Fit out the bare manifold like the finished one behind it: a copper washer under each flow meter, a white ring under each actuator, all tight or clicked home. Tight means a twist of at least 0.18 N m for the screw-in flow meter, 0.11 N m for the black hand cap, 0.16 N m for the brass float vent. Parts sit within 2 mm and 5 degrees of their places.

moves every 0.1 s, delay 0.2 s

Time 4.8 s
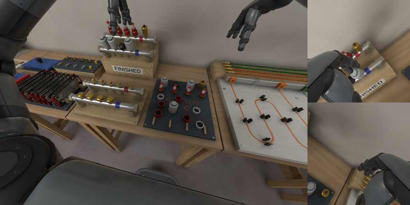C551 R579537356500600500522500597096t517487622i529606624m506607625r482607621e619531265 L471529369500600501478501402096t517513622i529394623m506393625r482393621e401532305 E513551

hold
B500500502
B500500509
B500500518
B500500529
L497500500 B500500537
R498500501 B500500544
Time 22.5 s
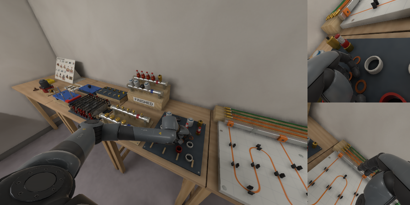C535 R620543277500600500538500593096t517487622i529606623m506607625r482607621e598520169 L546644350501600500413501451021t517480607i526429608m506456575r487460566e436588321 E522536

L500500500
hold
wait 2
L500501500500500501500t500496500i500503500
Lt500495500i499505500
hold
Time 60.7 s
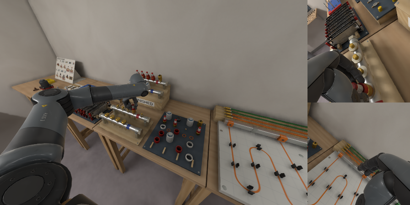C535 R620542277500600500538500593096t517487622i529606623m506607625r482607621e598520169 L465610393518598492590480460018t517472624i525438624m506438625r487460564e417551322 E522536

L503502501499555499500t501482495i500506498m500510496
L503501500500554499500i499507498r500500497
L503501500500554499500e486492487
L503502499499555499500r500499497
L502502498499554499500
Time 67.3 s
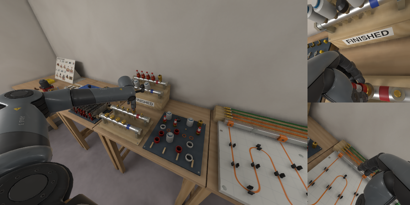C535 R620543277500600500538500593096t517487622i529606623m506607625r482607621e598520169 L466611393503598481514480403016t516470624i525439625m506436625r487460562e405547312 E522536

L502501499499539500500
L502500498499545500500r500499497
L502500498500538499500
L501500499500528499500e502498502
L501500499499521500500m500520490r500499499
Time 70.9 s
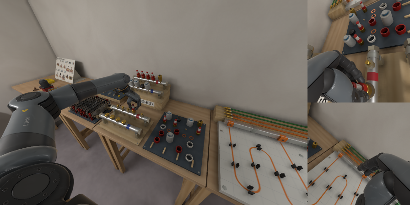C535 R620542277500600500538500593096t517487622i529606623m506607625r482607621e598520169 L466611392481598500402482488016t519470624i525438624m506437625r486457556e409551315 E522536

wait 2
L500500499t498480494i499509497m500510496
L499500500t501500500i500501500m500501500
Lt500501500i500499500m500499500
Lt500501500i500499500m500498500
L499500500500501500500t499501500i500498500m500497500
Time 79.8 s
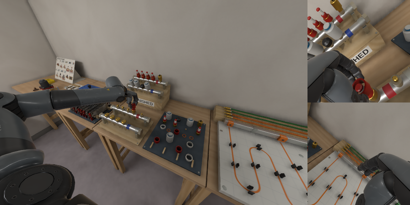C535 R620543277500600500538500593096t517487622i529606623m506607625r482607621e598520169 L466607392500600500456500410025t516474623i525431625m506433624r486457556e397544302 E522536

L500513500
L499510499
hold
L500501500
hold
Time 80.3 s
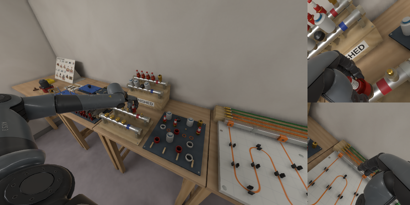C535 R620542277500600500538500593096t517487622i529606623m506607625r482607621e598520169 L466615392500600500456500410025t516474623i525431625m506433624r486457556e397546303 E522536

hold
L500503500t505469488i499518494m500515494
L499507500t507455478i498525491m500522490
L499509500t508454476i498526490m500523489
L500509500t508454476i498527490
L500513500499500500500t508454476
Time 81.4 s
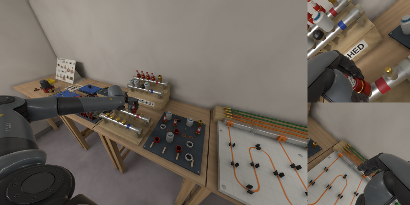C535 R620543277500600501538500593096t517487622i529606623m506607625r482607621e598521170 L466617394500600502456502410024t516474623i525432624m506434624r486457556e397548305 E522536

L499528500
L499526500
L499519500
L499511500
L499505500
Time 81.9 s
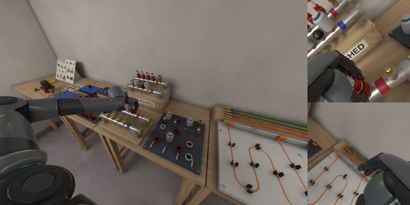C535 R620543277500600501538499593096t517487622i529606623m506607625r482607621e598521171 L466617394500600503456503410024t516475623i525433624m506435623r486457556e398548306 E522536

L499501499
L499501499
hold
hold
L500501500t503473492i499513497m500512496
L501500500t500501500i500501500m500501500
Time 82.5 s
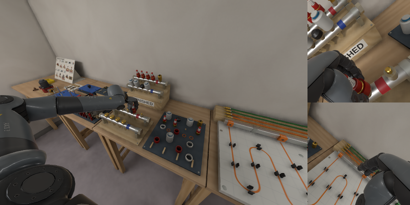C535 R620542277500600500538500593096t517487622i529606623m506607625r482607621e598520169 L466617392500600501456501410024t516475623i525433624m506435624r486457556e397547303 E522536

Li500499500m500499500
Lt500501500i500499500m500498500
Lt500501500i500498500m500498500
Lt500502500i500498500m500498500
Lt501507499i501492499m500492500r500501504
Lt501504500i501492500m500491501r500501505
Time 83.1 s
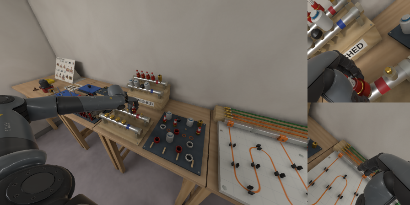C535 R620542277500600500538500593096t517487622i529606623m506607625r482607621e598520169 L466617392500600500456500410030t516478624i526431625m506432624r486457556e397547304 E522536

Lt501502500i500495500m500494501r500501505
L500499500t500499500i500501500m500499500r500501505
L500493500m500502500r500501505
L500485500t500499500i500502500r500501504
L500476500
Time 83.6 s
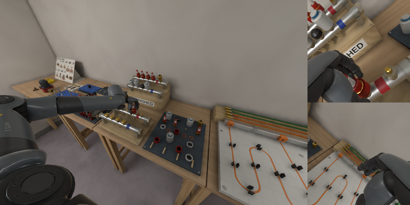C535 R620542277500600500538500593096t517487622i529606623m506607625r482607621e598520169 L466617392500600500456500410042t517482624i526424624m506424625r487459562e398547304 E522536

L500470500
L501467500
L500467500
L500474500
L500482500
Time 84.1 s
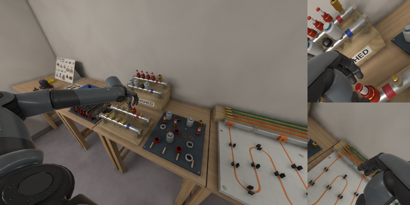C535 R620542277500600500538500593096t517487622i529606623m506607625r482607621e598520169 L466604392500600500456500410039t517481624i526425624m506426625r487460566e397543302 E522536

L500491500
hold
L500500500
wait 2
Lt500503501i500495502m500504498
Lt500513501i501485502m500517488
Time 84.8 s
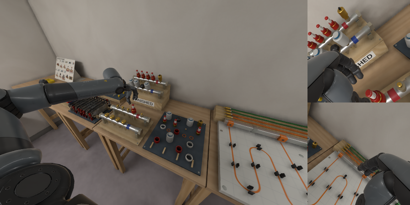C535 R620542277500600500538500593096t517487622i529606623m506607625r482607621e598520169 L466595392500600500456500410039t517481624i526425624m506426625r487460566e397540301 E522536

Lt500523500i502476500m500529468
Lt500526498i502476498m500524460
Lt500520497m500512466
Li501493498m500502482
Lm500500492
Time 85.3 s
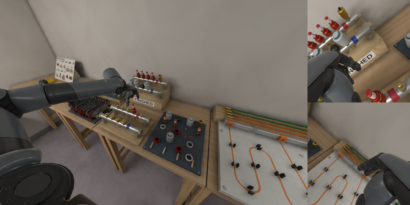C535 R620542277500600500538500593096t517487622i529606623m506607625r482607621e598520169 L466595392500600500456500410063t516507624i529399625m506455587r487460566e397540301 E522536

hold
L501500500t500498501i499507502
L504499499t501492502i499513502
L509499497500501500500t500488502i498515499
L516502494500504500500t500487501i499511496
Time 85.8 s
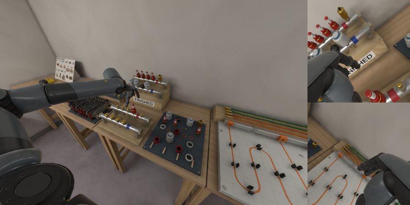C535 R620542277500600500538500593096t517487622i529606623m506607625r482607621e598520169 L466595392500600500456500410068t517512622i529399625m506456575r487460566e397541301 E522536

L522505492500506500500i499509490
L527509491500509500500i499511486
L531512489500510500500t500497496i499511489e508506511
L535514487500511500500t500493490i499509493e510507513
L538516487500512500500t501488485i500503498
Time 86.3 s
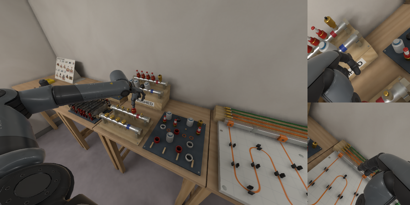C535 R620542277500600500538500593096t517487622i529606623m506607625r482607621e598520169 L477598388500600500446500416042t517497624i527421613m506456575r487460566e399543304 E522536

L539518486500512499500t500490487i500503500
L539519486500512499500t500490492i500501500
L538519486500512500500t500496502i500508498m500500499r500500499
L539520486500511500500t500497499i500501500m500501500r500500501
L538519487500511500500t500494497i499505498m500500499r500500499
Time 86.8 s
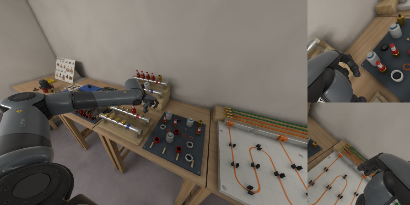C535 R620543277500600500538500593096t517487622i529606623m506607625r482607621e598520169 L499608381500600500429500430024t517482608i526428609m506456575r487460566e405550312 E522536

L537519487500512500500t500499498i500497501m500500501r500500501e522513515
L534519487500512499500e521512513
L530518488500511499500e518511510
L525516491500511500500t500501500
L520514493500510500500i500499500
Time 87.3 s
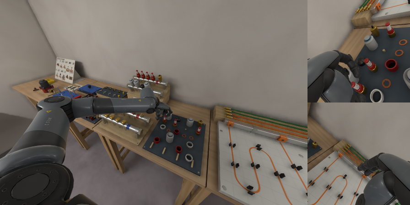C535 R620543277500600500538500593096t517487622i529606623m506607625r482607621e598520169 L519618374500600500415500447020t517479608i526429609m506456575r487460567e417558321 E522536

L514512495500507499500
L509509496500504499500
L503505498
hold
L500500500
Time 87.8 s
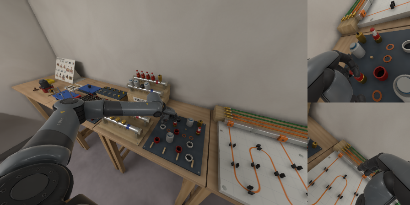C535 R620543277500600500538500593096t517487622i529606623m506607625r482607621e598520169 L527625371500600500409500459021t517480608i526428609m506456575r487460567e424563324 E522536

hold
L500500500
L500504500
L500509500
L499514500
L499518500
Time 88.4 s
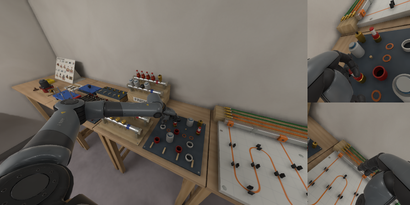C535 R620543277500600500538500593096t517487622i529606623m506607625r482607621e598520169 L527626371500600500409500459021t517480608i526428609m506456575r487460567e424563324 E522536

L500522500
L500525499500501500500
L500523500
L500520500
L500515500
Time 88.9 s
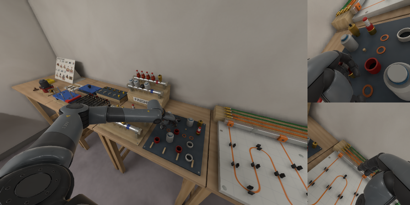C535 R620543277500600500538500593096t517487622i529606623m506607625r482607621e598520169 L527638371500600500408500460021t517480608i526428609m506456575r487460567e426569324 E522536

L499510500
L500505500
L500502499
hold
hold
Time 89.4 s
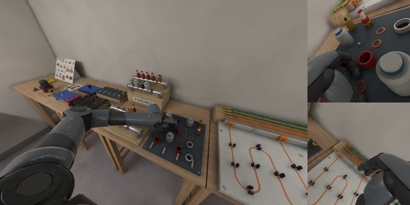C535 R620543277500600500538500593096t517487622i529606623m506607625r482607621e598520169 L527643371500600500408500460021t517480608i526428609m506456575r487460567e427572324 E522536

L500501500t500497500i500502500
Lt500495500i500505500
hold
Li500504500
Lt500498500i500504500
Li500504500
Lt500498500i500504500
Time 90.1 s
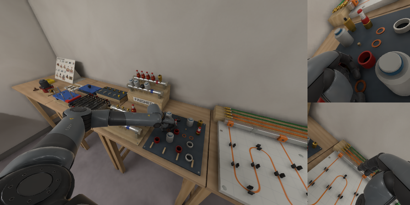C535 R620543277500600500538500593096t517487622i529606623m506607625r482607621e598520169 L527644371500600500408500460014t517475607i526433608m506456575r487460567e427572324 E522536

Lt500497500i500504500
Lt500496500i500504500
Lt500501500i500500501
Lt500498499i500502499m500500498r500500499
Lt501497499i500503498m500500497r500500497
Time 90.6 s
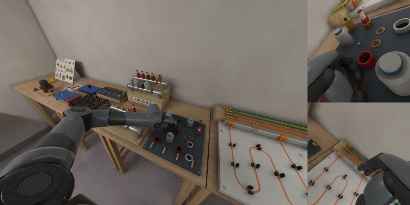C535 R620543277500600500538500593096t517487622i529606623m506607625r482607621e598520169 L527643371500600500408500460010t517473608i525438609m506456575r487460567e427572324 E522536

Lt501496499i500504498
Lm500500497r500500497
Lt500497499m500500497r500500497
Lm500500497r500500497
hold
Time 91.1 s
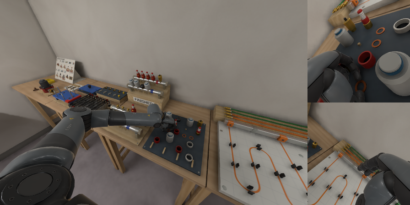C535 R620543277500600500538500593096t517487622i529606623m506607625r482607621e598520169 L527643371500600500408500460009t517473608i525437609m506456572r487460564e427572324 E522536

L500500500t501495499i500506498m500500497r500499497
L500495500t501491497i499510496m500500497r500499498
L499488501t502486494i499513493m500500497r500499498
L496478502501499500500m500500497r500499498
L491472503500498500500t502485493i499514492
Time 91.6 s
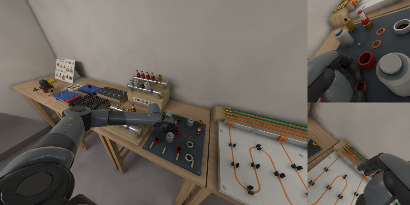C535 R620543277500600500538500593096t517487622i529606623m506607625r482607621e598520169 L527642370500600500408500460009t517473608i525438609m506456567r487459559e427572323 E522536

L482468507500495500500m500499498r500499498e484477497
L473466511500493500500e480476494
L466467513500491500500e475478489
L462468514500489500500
L460469516499488501500
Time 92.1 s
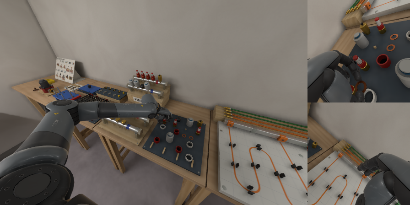C535 R620543277500600500538500593096t517487622i529606623m506607625r482607621e598520169 L518626374500600500412501452010t516473608i525438609m506455564r486458557e419563322 E522536

L459471516499488501500
L458474516500489500500
L456476517500489500500
L456478517500489500500
L454480518500488500500
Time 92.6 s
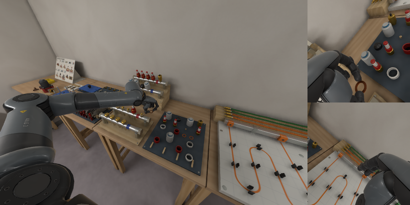C535 R620542277500600500538500593096t517487622i529606623m506607625r482607621e598520169 L495610383500600500425500434010t516473608i525438609m506455564r486457557e406551313 E522536

L453483518500488500500
L453487518500489501500
L453495518500489501500e492489488
L455502517499489500500e494493491
L464511514500489500500e496497494
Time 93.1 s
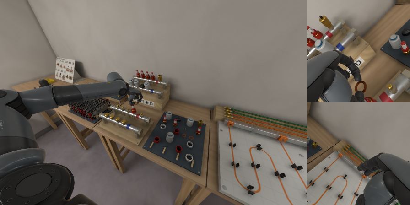C535 R620542277500600500538500593096t517487622i529606623m506607625r482607621e598520169 L469600393500600500441500419010t516472608i525438609m506455564r486457557e399544304 E522536

L474521510500490501500
L485526506500494500500
L493528503500497500500
L498523501
L499518500
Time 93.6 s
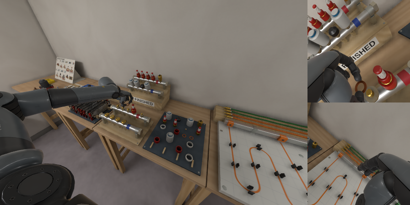C535 R620542277500600500538500593096t517487622i529606623m506607625r482607621e598520169 L454610399500600499455500411010t516472608i525438609m506455564r486457557e397543302 E522536

L500509499
hold
hold
hold
L500501501t504485493
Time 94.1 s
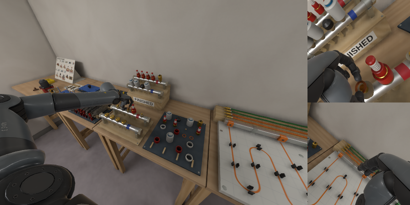C535 R620542277500600500538500593096t517487622i529606623m506607625r482607621e598520169 L454616399500600500456500410010t516472608i525438609m506455564r486457557e397546303 E522536

L500503501
L501504500
L501504500
L500504500
L500504500
L500504500
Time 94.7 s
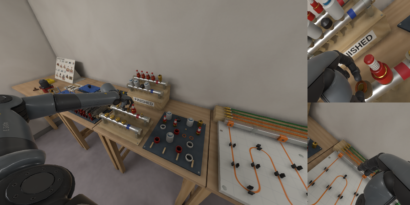C535 R620542277500600500538500593096t517487622i529606623m506607625r482607621e598520169 L454618399500600500456500410010t517473608i525438609m506455564r486457557e397547303 E522536

L500504500
L500504500
L500505500
hold
L500502500
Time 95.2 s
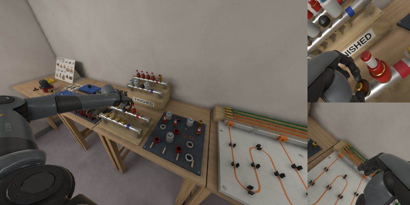C535 R620542277500600500538500593096t517487622i529606623m506607625r482607621e598520169 L454620399500600500456500410010t517473608i525438609m506455564r486457557e397547304 E522536

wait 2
L500501500t501492497i499508496
L500500500t500501500i500501500
Li500499500
Lt500502500i500498500
Lt500503500i500497500
Lt500503500i500496500
